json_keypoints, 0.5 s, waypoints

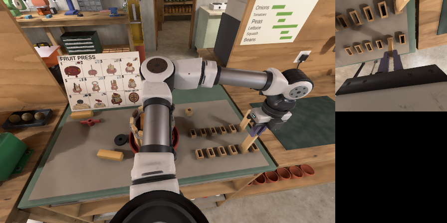R 516 -387 1025, 0 0 -100, 0 -100 0, 12. Base. Camera 250 -11 1468, 69 -10 -72, -14 -99 0
{"arm": {"points": [515.6, -386.4, 1144.7, 515.6, -370.8, 1024.7, 515.7, -403.1, 1024.8]}, "base": [0.0, 0.0, 0.000]}

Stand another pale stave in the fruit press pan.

{"arm": {"points": [515.8, -385.4, 1174.7, 515.8, -376.0, 1054.7, 515.8, -396.0, 1054.8]}, "base": [0.1, 0.0, 0.000]}
